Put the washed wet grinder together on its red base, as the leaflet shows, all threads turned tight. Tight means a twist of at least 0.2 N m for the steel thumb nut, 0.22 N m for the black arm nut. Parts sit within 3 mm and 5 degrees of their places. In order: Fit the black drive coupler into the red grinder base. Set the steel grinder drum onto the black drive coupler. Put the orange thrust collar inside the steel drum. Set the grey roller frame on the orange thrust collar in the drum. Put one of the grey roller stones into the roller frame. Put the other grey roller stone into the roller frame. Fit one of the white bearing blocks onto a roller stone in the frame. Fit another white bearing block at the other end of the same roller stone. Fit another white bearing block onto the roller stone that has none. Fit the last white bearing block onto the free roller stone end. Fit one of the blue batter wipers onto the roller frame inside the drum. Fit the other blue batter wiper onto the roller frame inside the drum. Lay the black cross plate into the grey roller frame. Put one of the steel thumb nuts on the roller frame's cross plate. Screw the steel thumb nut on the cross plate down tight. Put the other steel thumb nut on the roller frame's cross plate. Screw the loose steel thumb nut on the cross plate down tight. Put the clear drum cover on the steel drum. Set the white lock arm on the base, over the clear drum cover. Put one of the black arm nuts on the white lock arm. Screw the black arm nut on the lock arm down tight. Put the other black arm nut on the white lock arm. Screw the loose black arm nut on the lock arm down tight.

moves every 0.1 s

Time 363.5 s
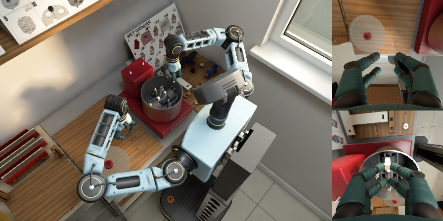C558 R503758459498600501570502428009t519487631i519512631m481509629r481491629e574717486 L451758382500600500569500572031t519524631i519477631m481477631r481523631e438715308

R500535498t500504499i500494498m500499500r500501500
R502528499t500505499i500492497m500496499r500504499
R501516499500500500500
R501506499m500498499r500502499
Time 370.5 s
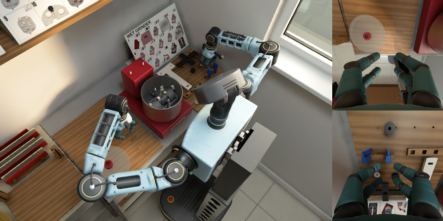C558 R559798519500600499431499428024t519480631i519520631m481520631r481480631e619728472 L451758383500600500569500572031t519524631i519477631m481477631r481523631e438715308

R502514497500501500500m500498500r500502500
R502519496t500504499i500493498m500493498r500507498
R501518497t500501500i500498500m500499500r500501500
R501512498
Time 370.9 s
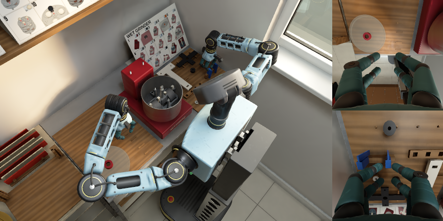C558 R560804518500600499430499428018t519482631i519517631m481516631r481484631e618728473 L451758383500600500569500572031t519524631i519477631m481477631r481523631e438715308

hold
Ri500501500
Rt500505500i500495500m500495500r500505500
hold
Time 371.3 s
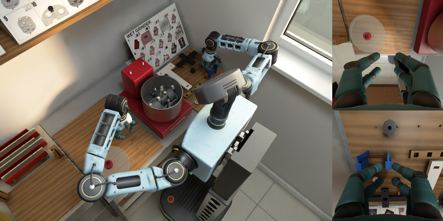C558 R560805518500600499430499428015t519484631i519515631m481516631r481484631e618728473 L451758383500600500569500572031t519524631i519477631m481477631r481523631e438715308

Rt500505500m500495500r500505500
Rt500503499i500496499m500495499r500505499
Rt500507497i500489496m500489496r500511496
Rt500510495i500485493m500485493r500515493
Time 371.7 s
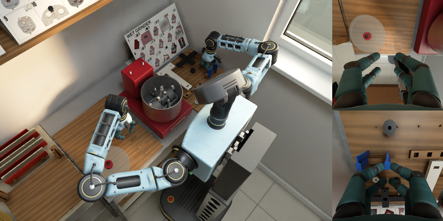C558 R560805518500600499430499428007t519488630i519512631m481507629r481493629e618728473 L451758383500600500569500572031t519524631i519477631m481477631r481523631e438715308

Rt500508497i500487494m500490495r500511495
Ri500488495m500493497r500507497
Rm500494497
Rr500506497
Ri500489496m500494498
R500492499t500507498i500490496m500495498r500505498
R500480499t500506498
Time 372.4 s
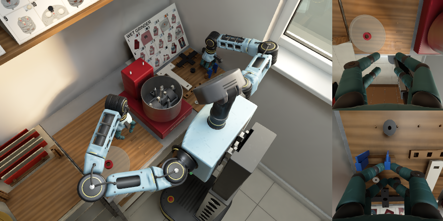C558 R560804518500600499430499428007t519488630i519512631m481506629r481494629e618728473 L451758383500600500569500572031t519524631i519477631m481477631r481523631e438715308

R500465498i500490496m500496498r500504498
R498454496t500505498i500491496r500503498
R494448490i500492497m500498499r500502499
R488446482500500499500t500504498i500493497
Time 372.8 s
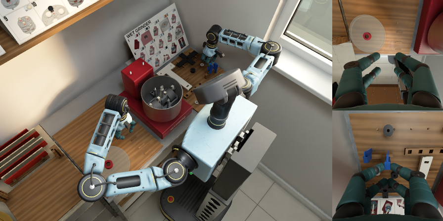C558 R559791517499600500430499428007t519488631i519512631m481506629r481493629e620727471 L451758383500600500569500572031t519524631i519477631m481477631r481523631e438715308

R479447470
R470450459i500492497
R465454450t500506498i500490496m500496498r500505498
R462456446499500498500t500507497i500489495m500494497r500506497
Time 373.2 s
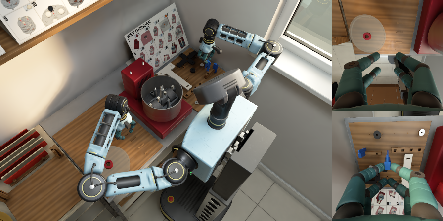C558 R552775508500600500430500428007t519488630i519512631m481507629r481493629e619726472 L451758383500600500569500572031t519524631i519477631m481477631r481523631e438715308

R461457444t500507498i500488495r500507497
R460457444
R460458444499500499500m500494497
R460458443e453487521
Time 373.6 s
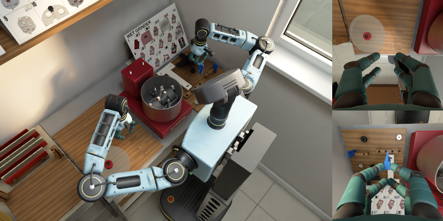C558 R537759487502600500430502429007t519488631i519512630m481506629r481494629e609725478 L451758383500600500569500572031t519524631i519477631m481477631r481523631e438715308

R460462442499499499500i500490496m500495498r500505498e447484520
R458468440499499498500t500506498m500496499r500504499e441480517
R457477437t500505498i500491497m500497499r500503499
R455486435i500492497m500497499e434478507
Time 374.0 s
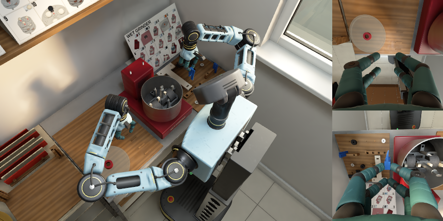C558 R525749470504600500430503428007t519488631i519512630m481506629r481494629e590719485 L451758383500600500569500572031t519524631i519477631m481477631r481523631e438715308

R454493434499500499500t500504498i500493497m500498499r500502499e434476501
R454498434t500503499i500493498e432477495
R459505441498500499500i500494498m500499500r500501500e438484491
R468517452t500504499i500493497m500498499r500502499
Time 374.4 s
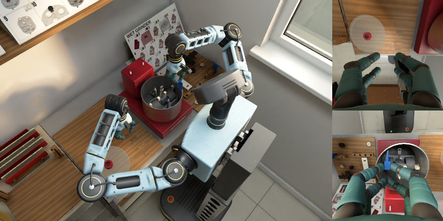C558 R507746446506600500431504428008t519488631i519512631m481507629r481493629e567711484 L451758382500600500569500572031t519524631i519477631m481477631r481523631e438715308

R479527468
R490531483
R497526493i500494498
R501516498t500504499m500499500r500501500
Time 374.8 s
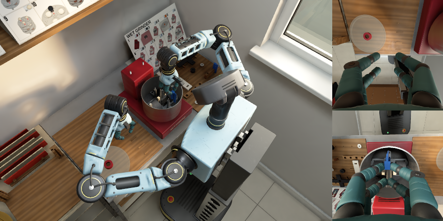C558 R502756438506600499431504428008t519488631i519512631m481507629r481493629e559714483 L451758382500600500569500572031t519524631i519477631m481477631r481523631e438715308

hold
Rt500503499
Ri500495498m500500499r500500499
Rt500502499i500496499m500501500r500499500
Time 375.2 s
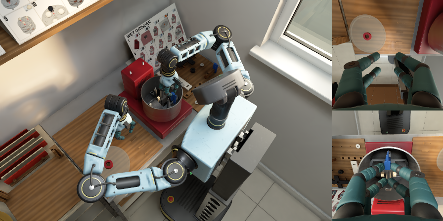C558 R502757438506600499431503428008t519488631i519512631m481507629r481493629e560715483 L451758382500600500569500572031t519524631i519477631m481477631r481523631e438715308

Ri500497499m500502500r500498500
Ri500496498m500501500r500499500
Rt500504498i500493497m500498499r500502499
R502500500i500491497m500496499r500504499
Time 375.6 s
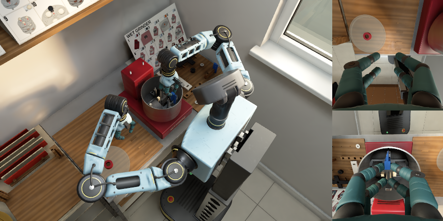C558 R502757438506600499431503428008t519488631i519512631m481508629r481492629e560715483 L451758382500600500569500572031t519524631i519477631m481477631r481523631e438715308

Rt500506498i500490496m500494498r500506498
Rt500507497i500488495m500493497r500507497
hold
Rt500507498i500489496m500495498r500505498
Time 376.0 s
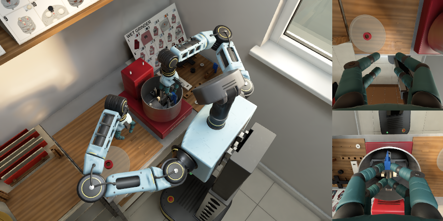C558 R502757438506600499431503428007t519488630i519512631m481506629r481494629e560715483 L451758382500600500569500572031t519524631i519477631m481477631r481523631e438715308

Rt500506498i500490496
R501502499
R501512499m500496498r500504498
R501523499499500500500t500505499i500491497m500497499r500503499
